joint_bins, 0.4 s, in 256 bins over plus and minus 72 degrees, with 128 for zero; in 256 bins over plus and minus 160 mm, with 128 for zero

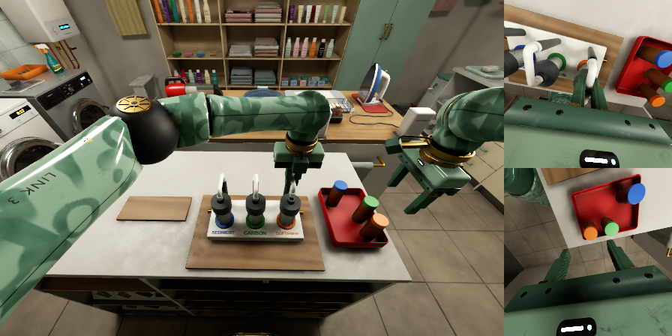R joints 130 68 -132 116 126 -93 161, 394 -353 231, 0 0 -100, 100 -1 0, 68. L joints 96 -11 -99 61 127 -99 101, 467 -108 196, 1 0 -100, -1 -100 0, 11. Torso joints 411. Base. Head 0 45. Camera 124 0 590, 71 1 -71, 1 -100 0

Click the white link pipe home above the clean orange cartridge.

128 128 128 128 128 128 128 157 126 127 127 127 126 129 127 0 128 128 128 128 128 128
